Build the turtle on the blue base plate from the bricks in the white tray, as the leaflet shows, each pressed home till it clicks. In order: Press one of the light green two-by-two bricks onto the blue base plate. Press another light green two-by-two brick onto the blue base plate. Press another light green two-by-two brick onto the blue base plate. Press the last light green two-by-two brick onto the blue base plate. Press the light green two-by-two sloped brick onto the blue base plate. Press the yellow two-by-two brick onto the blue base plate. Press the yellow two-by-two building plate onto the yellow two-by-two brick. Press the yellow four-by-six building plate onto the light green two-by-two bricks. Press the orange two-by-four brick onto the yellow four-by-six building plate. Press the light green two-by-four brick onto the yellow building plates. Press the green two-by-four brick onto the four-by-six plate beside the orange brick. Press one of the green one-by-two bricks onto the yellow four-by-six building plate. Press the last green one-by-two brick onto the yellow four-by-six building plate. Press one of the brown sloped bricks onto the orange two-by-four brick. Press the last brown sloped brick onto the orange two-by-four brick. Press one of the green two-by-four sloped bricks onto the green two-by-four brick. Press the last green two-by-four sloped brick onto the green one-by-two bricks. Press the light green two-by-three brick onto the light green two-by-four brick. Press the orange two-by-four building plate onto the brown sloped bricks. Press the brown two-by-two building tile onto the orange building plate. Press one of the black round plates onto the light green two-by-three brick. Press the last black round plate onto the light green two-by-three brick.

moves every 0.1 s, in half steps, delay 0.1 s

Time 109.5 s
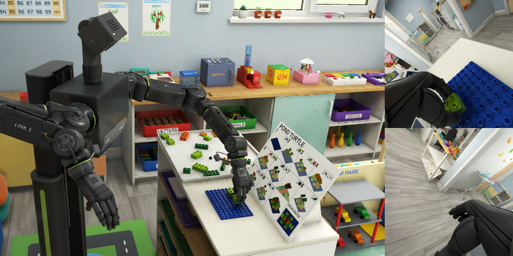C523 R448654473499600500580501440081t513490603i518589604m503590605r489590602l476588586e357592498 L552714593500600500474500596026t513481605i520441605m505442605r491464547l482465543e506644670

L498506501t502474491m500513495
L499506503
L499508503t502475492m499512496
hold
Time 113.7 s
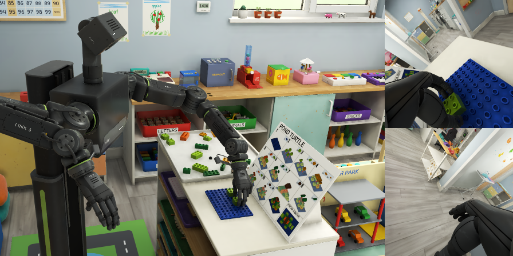C523 R448654473499600500580501440081t513490603i518589604m503590605r489590602l476588586e357592498 L553716592499600500474500596040t513487605i520434605m505434605r491466553l482467549e506645669

L497476503
L491460510
L480450519
L455454542499498498500
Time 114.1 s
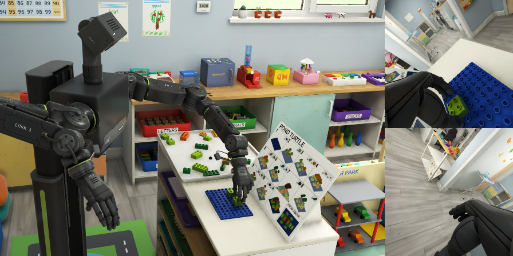C523 R448654473499600500580501440081t513490603i518589604m503590605r489590602l476588586e357592498 L552712593499600500474500596040t513487605i520434605m505434605r491466555l482467550e506643671

L429468565499496498500e462462589
L412484585499494498500e447464603
L405494595501494497500
L404498599501494497500
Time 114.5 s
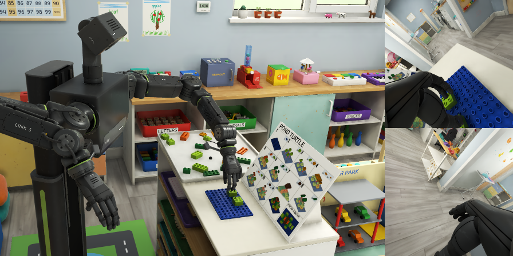C523 R448654473499600500580501440081t513490603i518589604m503590605r489590602l476588586e357592498 L541706604501600500471501596040t513487605i520434605m505434605r491466555l482467550e501637684

L407500600
L408500602502494499500
L411502605502494499500
L414502606502494499500
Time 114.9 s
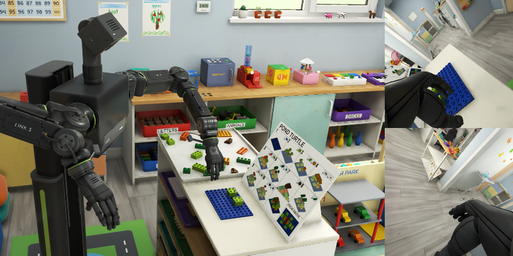C523 R448654473499600500580501440081t513490603i518589604m503590605r489590602l476588586e357592498 L526705621504600501468501595040t513487605i520434605m505434605r491466555l482467550e487634701

L417502609502496499500
L420502610502496499500
L423502613502494499500
L424502615502494499500
